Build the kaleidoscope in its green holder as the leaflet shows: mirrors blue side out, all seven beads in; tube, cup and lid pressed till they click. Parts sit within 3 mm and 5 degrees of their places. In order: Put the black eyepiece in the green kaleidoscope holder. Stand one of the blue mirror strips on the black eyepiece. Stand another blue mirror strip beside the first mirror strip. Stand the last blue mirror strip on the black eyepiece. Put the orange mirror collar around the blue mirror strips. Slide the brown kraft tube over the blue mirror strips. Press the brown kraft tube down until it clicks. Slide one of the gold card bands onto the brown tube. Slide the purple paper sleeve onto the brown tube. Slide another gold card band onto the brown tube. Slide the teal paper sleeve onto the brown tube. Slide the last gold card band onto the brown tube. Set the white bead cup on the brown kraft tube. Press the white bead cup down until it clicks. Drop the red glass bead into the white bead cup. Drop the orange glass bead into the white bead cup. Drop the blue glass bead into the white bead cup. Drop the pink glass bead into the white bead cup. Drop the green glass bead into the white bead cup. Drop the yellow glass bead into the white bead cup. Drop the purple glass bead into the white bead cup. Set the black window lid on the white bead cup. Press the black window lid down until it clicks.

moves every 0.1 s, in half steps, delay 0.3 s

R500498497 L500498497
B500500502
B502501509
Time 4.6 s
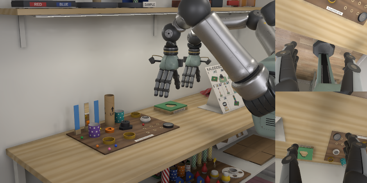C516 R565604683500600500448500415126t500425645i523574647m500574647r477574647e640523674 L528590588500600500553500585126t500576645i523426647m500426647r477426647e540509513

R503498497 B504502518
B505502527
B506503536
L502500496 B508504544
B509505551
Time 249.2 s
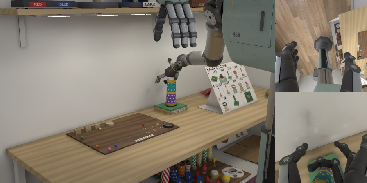C516 R534624768457567560586511550073t500454645i523604628m500544647r477478598e584566653 L518525467499600500459500591126t500576645i523426647m500426647r477426647e586444436

R506526500513498503500
R505516503
R505504503512498507500
R506496500e520516482
R504496499
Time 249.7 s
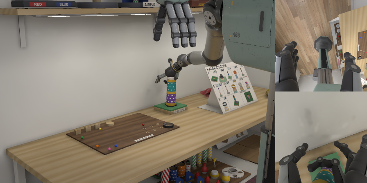C516 R533624768456568559586514549073t500454645i523604628m500544647r477478598e584565654 L517525468500600500459500591126t500576645i523426647m500426647r477426647e586444436

R504498499
hold
hold
R506502498502500501500
hold
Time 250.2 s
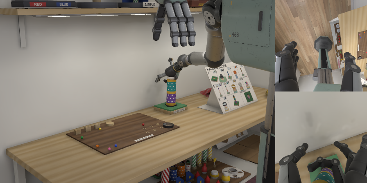C516 R534623768454565561586514550073t500454645i523604628m500544647r477478598e586567652 L517525469500600500459500591126t500576645i523426647m500426647r477426647e586444437

R504502499
hold
R504498499
R503474497
R503444497
R505420496
R509412489
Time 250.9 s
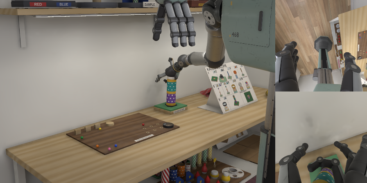C516 R534622768454564561586514550073t500454645i523604628m500544647r477478598e586567651 L517525469500600500459500591126t500576645i523426647m500426647r477426647e586444436

R526426459
R541442432
R546458427
R538470437e535524461
R523484462
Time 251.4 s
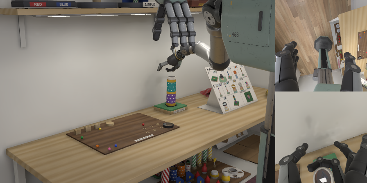C516 R537603762454564562586513550073t500454645i523604628m500544647r477478598e592569648 L517525469500600500459500591126t500576645i523426647m500426647r477426647e586444436

R507496490
hold
hold
hold
hold
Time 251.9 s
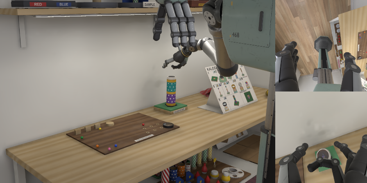C516 R543597752454564562586513550073t500454645i523604628m500544647r477478598e599575640 L517525468500600500459500591126t500576645i523426647m500426647r477426647e586444437

hold
hold
Rt500499501m500502501r500502506
Rt500491502m500509502r500517532
Rt500483503i500499501m500519502r500562552
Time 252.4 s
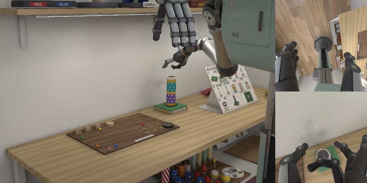C516 R543597752454564562585513550073t500454645i523604628m500544647r477478598e599575640 L517525468500600500459500591126t500576645i523426647m500426647r477426647e586444436

Rt500475500m500524500r500603535
Rt500481499m500521498r500602506
Rt500486498
Rt500492498r500530486
Rr500513491
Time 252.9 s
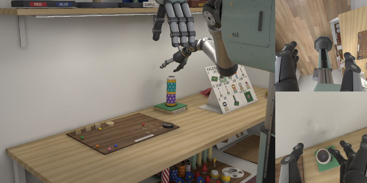C516 R543597752454564562585513550112t500435647i523603629m500566649r477549651e599575640 L517525469500600500459500591126t500576645i523426647m500426647r477426647e586444436

Rr500508494
R504500484t500502500m500497500r500508494
R508506454t500507500m500493500
R510512431498498499500t500510500m500490500
R509514421t500510499m500490499
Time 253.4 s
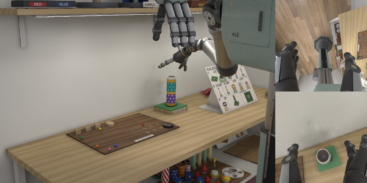C516 R543597752454564562585513550126t500425645i523603629m500574647r477598632e599575640 L517525469500600500459500591126t500576645i523426647m500426647r477426647e586444436

R508518409497498497500t500509499m500490499
R503528393495498495500t500508500m500490500
R495538385492498494500t500507500m500489500
R488544385490498493500t500506500m500488500
R480548391487498489500t500507500m500488498
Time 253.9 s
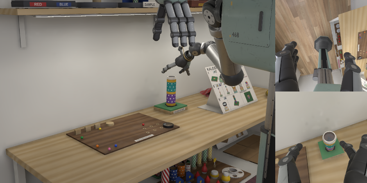C516 R545602730455566560585512551103t500438645i523603629m500559646r477603629e603583626 L517525468500600500459500591126t500576645i523426647m500426647r477426647e586444436

R471556396486498487500t500507499m500488493
R463562405484498486500t500508499m500489489
R452568410481498485500t500508499m500489486
R445570422480500481500t500509496m500490490
R435574433479500479500t500510493m500490494e425522471
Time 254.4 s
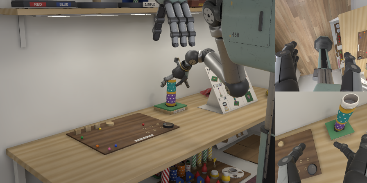C516 R539616700461576552586510551075t500447645i523603629m500540642r477603629e603591605 L517525468500600500459500591126t500576645i523426647m500426647r477426647e586444437

R430578443478498479500t500510490m500490498e417520478
R421580447475498478500t500510488m500495500e439508511
R419580454477500477500t500509490m500495500e451500541
R420582460477500477500t500509493m500496500e445496549
R430572466478500479500t500508497e438496538
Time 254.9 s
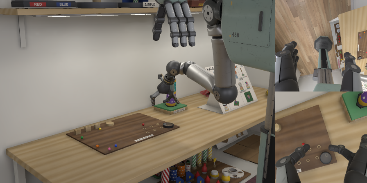C516 R521637680476591534586504550046t500461637i523603629m500525630r477603629e589596597 L517525468500600500459500591126t500576645i523426647m500426647r477426647e586444437

R447552473484500486500t500507500e445494528
R465532481489500491500t500506501e466496518
R490510493t500503500m500498499
Rt500507497i500496504m500489495r500497502
R504498499t500501500i500500501m500500501r500499500
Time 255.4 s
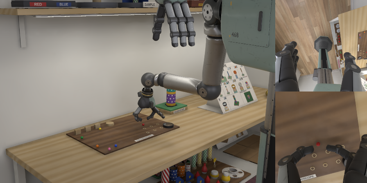C516 R503656670494599516586497550029t500473629i523603629m500520630r477603629e574595607 L517525469500600500459500591126t500576645i523426647m500426647r477426647e586444436

Rt500502500m500498500
R502498499m500505503r500502498
Rt500501501i500501499r500501499
Rm500503501
hold
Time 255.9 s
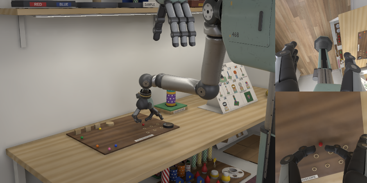C516 R502657670495599515586497550021t500478628i523601630m500517629r477601630e572594608 L517525469500600500459500591126t500576645i523426647m500426647r477426647e586444436

R501504502i500502498
R498518507
R498528507
R502528499
R507518494
hold
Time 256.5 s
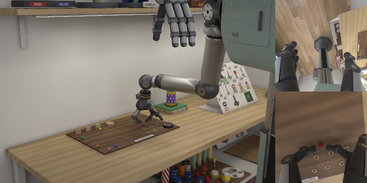C516 R501659670495599515586497550023t500478629i523601631m500520631r477602629e572594610 L517525468500600500459500591126t500576645i523426647m500426647r477426647e586444436

R507504494
Rt500499501
hold
hold
Rm500501501
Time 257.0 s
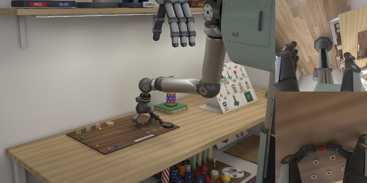C516 R501663671494599515587497550023t500479628i523601631m500520630r477602629e574594611 L517525468500600500459500591126t500576645i523426647m500426647r477426647e586444436

Rt500502501i500502498m500497500r500501500
Rt500504501m500495500
hold
R505504496t500504501m500495501
Rm500495501
Rm500496500
Rt500503500
Rt500504500
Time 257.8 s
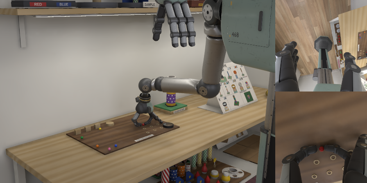C516 R501663670494599515587498550015t500482628i523600631m500515630r477603629e574594611 L517525468500600500459500591126t500576645i523426647m500426647r477426647e586444436

hold
Rt500504500
Rt500500499i500502498m500497499r500499501
Rt500501499i500498501m500494497r500496504
Rt500501499i500495504r500492507
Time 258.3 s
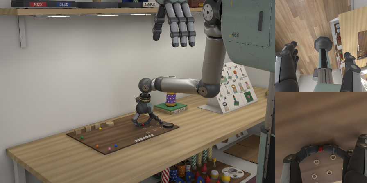C516 R501663670494599515586497550010t500484628i523600631m500512630r477603629e574594611 L517525468500600500459500591126t500576645i523426647m500426647r477426647e586444436

Rt500503500i500493505m500494498
R506496498i500495504
R504486499i500497502r500492507
R500476500t500504499i500499501m500495498r500491507
R500470500r500492506
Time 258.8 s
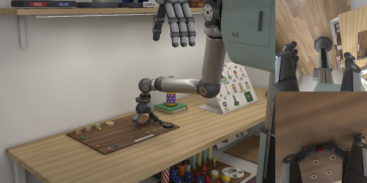C516 R501663670495599515586497550008t500484628i523593637m500510630r477601631e574594611 L517525468500600500459500591126t500576645i523426647m500426647r477426647e586444436

R502474499i500499500m500496498r500496503
R502486499t500502499i500502498m500497499r500500499
Ri500503498r500503497
Ri500501499r500504497
Rr500506496
